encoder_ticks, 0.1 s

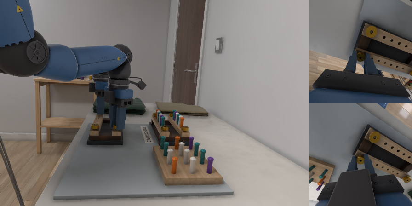R joints -38 16 83 0 -98 -164, 437 60 854, 0 0 -100, -37 93 0, 24. L joints 9 -1 103 0 -102 164, 424 272 854, 0 0 -100, -12 -99 0, 25. Torso joints 745. Base. Camera 232 -641 1067, 43 89 -18, 90 -42 7
1618,2224,2988,2047,929,182,24,2155,2036,3224,2048,884,3912,25,745,0,0,2048

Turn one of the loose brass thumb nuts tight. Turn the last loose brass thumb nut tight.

1619,2225,2986,2047,930,194,0,2155,2036,3223,2048,885,3900,0,745,0,0,2048
